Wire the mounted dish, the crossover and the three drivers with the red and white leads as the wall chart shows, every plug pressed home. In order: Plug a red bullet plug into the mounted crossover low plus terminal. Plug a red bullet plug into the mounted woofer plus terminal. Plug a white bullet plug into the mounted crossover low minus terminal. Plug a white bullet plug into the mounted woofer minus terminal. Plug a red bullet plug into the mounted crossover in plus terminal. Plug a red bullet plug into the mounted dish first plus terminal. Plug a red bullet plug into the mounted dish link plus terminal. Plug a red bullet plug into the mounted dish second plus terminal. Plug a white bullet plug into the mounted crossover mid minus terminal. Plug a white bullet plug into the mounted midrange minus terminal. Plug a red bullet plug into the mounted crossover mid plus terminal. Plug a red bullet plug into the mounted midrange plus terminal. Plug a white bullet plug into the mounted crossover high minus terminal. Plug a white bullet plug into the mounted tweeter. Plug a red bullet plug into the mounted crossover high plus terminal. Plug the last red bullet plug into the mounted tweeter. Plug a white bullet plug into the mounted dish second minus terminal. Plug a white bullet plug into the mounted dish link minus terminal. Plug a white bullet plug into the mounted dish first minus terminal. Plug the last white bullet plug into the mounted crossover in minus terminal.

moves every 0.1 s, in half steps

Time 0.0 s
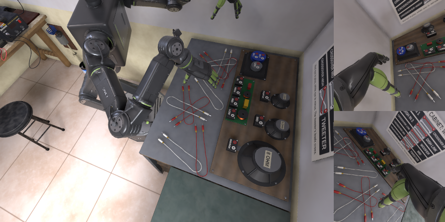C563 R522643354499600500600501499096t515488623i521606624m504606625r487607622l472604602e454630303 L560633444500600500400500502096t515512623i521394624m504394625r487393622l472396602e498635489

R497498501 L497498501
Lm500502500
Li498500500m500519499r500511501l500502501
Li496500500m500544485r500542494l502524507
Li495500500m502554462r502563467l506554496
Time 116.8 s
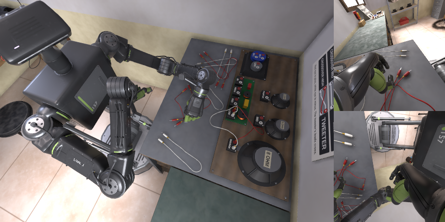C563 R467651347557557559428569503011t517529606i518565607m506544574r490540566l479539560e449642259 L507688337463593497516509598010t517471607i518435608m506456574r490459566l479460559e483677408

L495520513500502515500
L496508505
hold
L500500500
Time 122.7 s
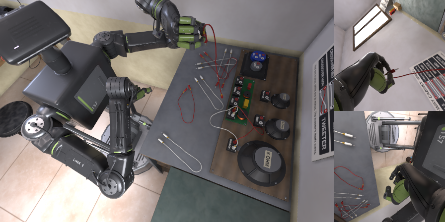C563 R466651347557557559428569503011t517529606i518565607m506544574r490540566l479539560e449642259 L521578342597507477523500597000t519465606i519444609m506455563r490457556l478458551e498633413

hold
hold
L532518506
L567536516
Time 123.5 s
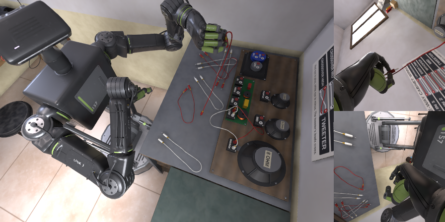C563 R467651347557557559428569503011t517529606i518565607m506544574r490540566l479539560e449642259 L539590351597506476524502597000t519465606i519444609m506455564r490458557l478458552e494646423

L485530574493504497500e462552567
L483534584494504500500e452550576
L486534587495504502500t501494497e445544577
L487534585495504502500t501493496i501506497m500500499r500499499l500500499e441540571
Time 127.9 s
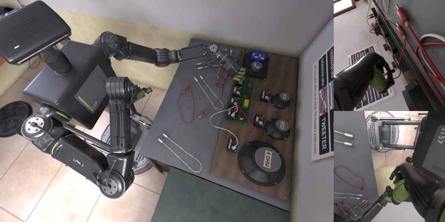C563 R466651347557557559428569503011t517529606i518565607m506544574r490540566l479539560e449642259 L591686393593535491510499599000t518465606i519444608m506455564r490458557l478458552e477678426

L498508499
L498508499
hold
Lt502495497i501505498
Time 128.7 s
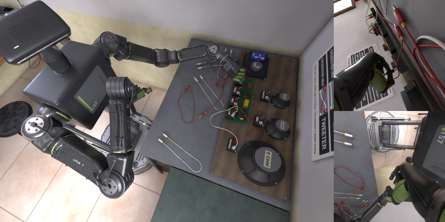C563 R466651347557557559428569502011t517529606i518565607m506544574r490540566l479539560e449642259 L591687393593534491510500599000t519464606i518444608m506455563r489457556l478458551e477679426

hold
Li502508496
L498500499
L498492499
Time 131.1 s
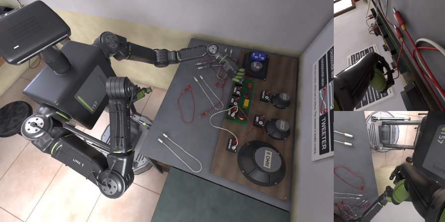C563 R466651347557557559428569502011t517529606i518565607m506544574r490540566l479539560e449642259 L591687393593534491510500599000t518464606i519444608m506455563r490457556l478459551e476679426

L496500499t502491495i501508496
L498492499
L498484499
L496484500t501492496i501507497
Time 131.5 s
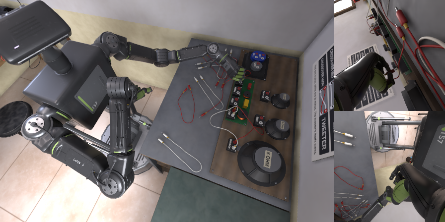C563 R467651347557557559428569502011t517529606i518565607m506544574r490540566l479539560e449642259 L591686394593535491510500599000t519464606i519444608m506455563r490457556l478459551e476679427

L493490501t501495497i501504498
L495496502t500496498
Lm500500501l500500501
Lr500500501
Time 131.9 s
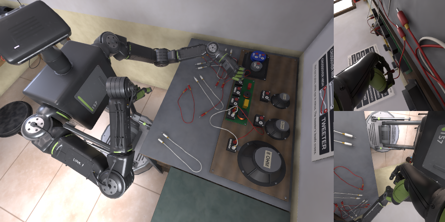C563 R466651347557557559428569502011t517529606i518565607m506544574r490540566l479539560e449642259 L590685394593535491510499599000t519465606i519445609m506455563r490457556l478459551e476679427

hold
hold
L497496501
L499498502
L499502502
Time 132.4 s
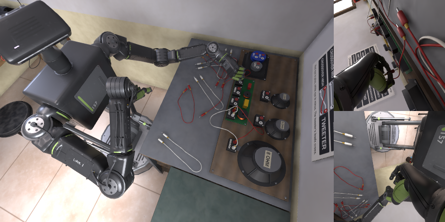C563 R466651347557557559428569503011t517529606i518565607m506544574r490540566l479539560e449642259 L590685394593535491510499599000t519465606i519445608m506455564r490457557l478459552e476679427

L498506499
L496508499
L496508499
hold
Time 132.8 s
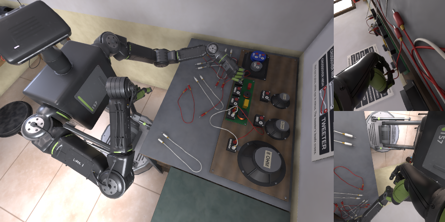C563 R466651347557557559428569503011t517529606i518565607m506544574r490540566l479539560e449642259 L590687394593534491510500599000t519465606i519444609m506455564r490457557l478459552e476679427

L497500501
hold
hold
L498500499
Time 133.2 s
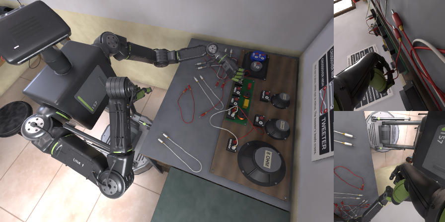C563 R466651347557557559428569503011t517529606i518565607m506544574r490540566l479539560e449642259 L590688394593534491510500599000t519465606i519444609m506455564r490457557l478459552e476679427

L499504497t501493496i501506497m500500501
L499508497t502490494i502509495
L498512499t502487492i502512493m500500499r500500499
L496516500t502485492i502514492
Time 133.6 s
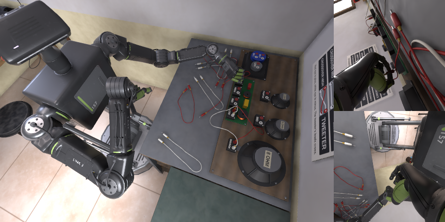C563 R466651347557557559428569503011t517529606i518565607m506544574r490540566l479539560e449642259 L590689394593534491510500599000t518464606i520444609m506455564r490457557l478459552e476680426

L496518500t503484491i502516490l501500499
L497520501t504483490i502518488
L501522498i504517488
L500524496t504483489i504517489
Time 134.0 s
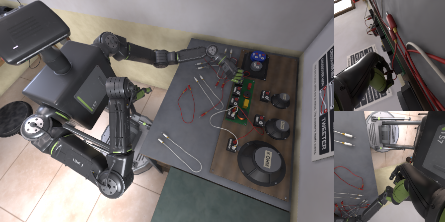C563 R466651347557557559428569502011t517529606i518565607m506544574r490540566l479539560e449642259 L590690394594534491510500600000t517464606i518444609m506455563r490457556l478459551e476680426

L494524498
L492526499
L496522500
L497522501
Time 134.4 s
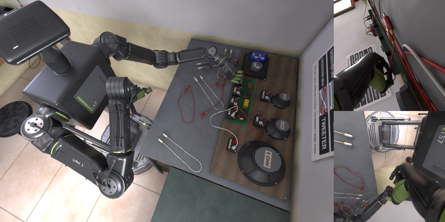C563 R466651347557557559428569503011t517529606i518565607m506544574r490540566l479539560e449642259 L590691394594533491510500600000t517464606i518444609m506455563r490457556l479459551e475680425

L497524501
L498524499
Lt503484490i504518487r500499499
hold
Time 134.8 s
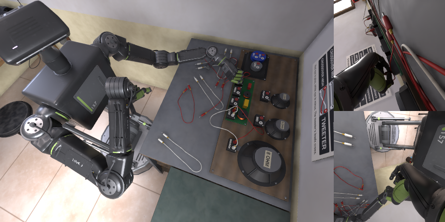C563 R466650347557557559428569503011t517529606i518565607m506544574r490540566l479539560e449642259 L590692395594533491510500600000t516463605i518444609m506455563r490457556l479459551e476680425

hold
L498510499t502492496i502510495
L498498499t501500500i500501500
L498496499t500502500i500498500
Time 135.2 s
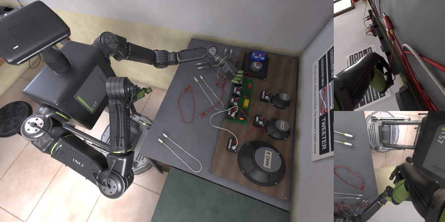C563 R466651347557557559428569503011t517529606i518565607m506544574r490540566l479539560e449642259 L590692394593535491510500599000t516464606i518444609m506455563r490457556l478459551e476680425

L496494499t500504500i500496500
L485484500t500504500i500496500
L472470500t500502500
L468460500t501500500i499498499m500501505r500502503l500501501
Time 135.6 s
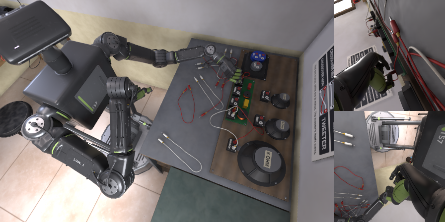C563 R466651347557557559428569502011t517529606i518565607m506544574r490540566l479539560e449642259 L587688395593535491510499599005t516468605i518439609m506455563r490457556l478459551e473681428

L470454499499500502500t501499501m500500506r500501503l500502505
L474454485495502517500m500500506r500502506l500501504
L476456469489502532500t501504501i500496500m500500506r500501503l500501503
L472454452487502538500t500504500m500501504r500503504l501501504
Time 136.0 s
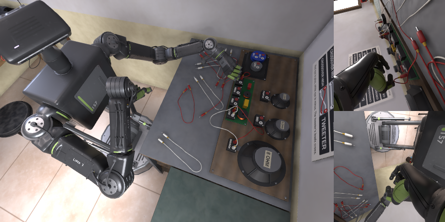C563 R466651347557557559428569502011t517529606i518565607m506544574r490540566l479539560e449642259 L581680391587548488510506599008t517469606i518436608m506456572r490459561l478461555e474679432

L465456443486500540500m500501503r500502503l501501504
L458456433484500541500m500500502r500501503
L451456424481498542500
L446460416481498542500r500499501l500500501
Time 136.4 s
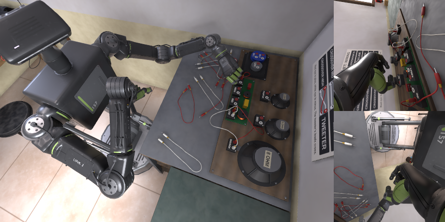C563 R466651347557557559428569503011t517529606i518565607m506544574r490540566l479539560e449642259 L572672376569570481506520598010t517471606i518435608m506456574r490461565l479461559e479675429

L443462410480498544500r500499501
L439466404479498547500
L436470401481496548500e520498445
L434474398482494551500r500500501
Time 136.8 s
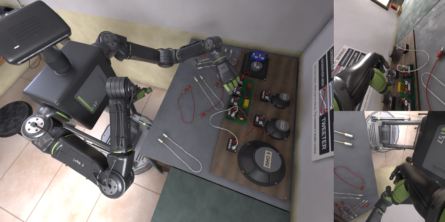C563 R466651347557557559428569502011t517529606i518565607m506544574r490540566l479539560e449642259 L558666355542586471494534594010t517471606i518435608m506456574r490460566l479461560e483674420

L432480397482494555500
L431488399485492559500
L433498404489490560500
L438504408495486561500
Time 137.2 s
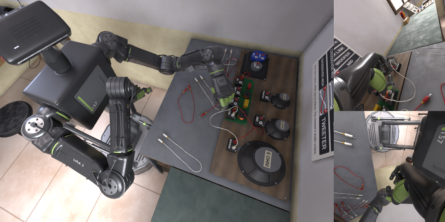C563 R466651347557557559428569502011t517529606i518565607m506544574r490540566l479539560e449642259 L542665333504593464472536589010t517471606i518435608m506456574r490460566l479461560e485674407

L443508417504484560500
L446504420512480555500
L450502426517478548500
L459498440518482535500e511476457
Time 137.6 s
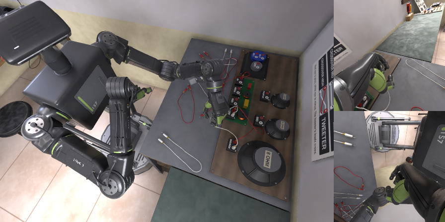C563 R466651347557557559428569503011t517529606i518565607m506544574r490540566l479539560e449642259 L530667317473592471450512586010t517471606i518435608m506456574r490460566l479461560e487671394

L473496461515488521500e513474479
L485494483507494509500e509484495
hold
hold
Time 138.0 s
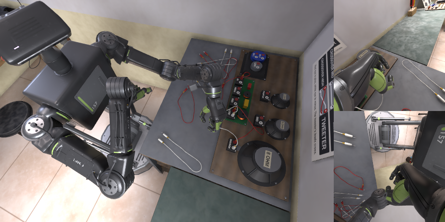C563 R466651347557557559428569503011t517529606i518565607m506544574r490540566l479539560e449642259 L528666314468591475446504584010t517471606i518435608m506456574r490460566l479461560e489667392

hold
B500501500
B500508500
B500521500
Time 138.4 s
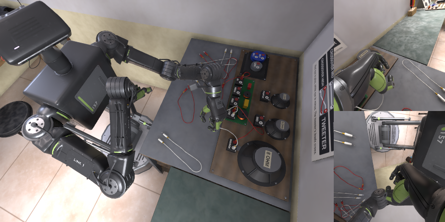C563 R467650348557557560428569503011t517529606i518565607m506544574r490540566l479539560e449642260 L528666315468591475446504584010t517471606i518435608m506456574r490460566l479461560e489667393

B500536499
B500547499
B501553500
L499498502 B501555500
